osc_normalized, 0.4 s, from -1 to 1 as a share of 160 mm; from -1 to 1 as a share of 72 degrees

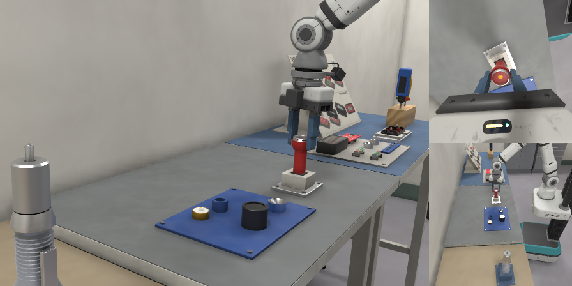R 503 135 906, 1 0 -100, -99 12 -1, 43. Camera -62 930 1121, 71 -67 -23, -68 -73 4

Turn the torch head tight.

[-0.003, 0.001, -0.002, 0.008, 0.002, -0.671, 0.37]
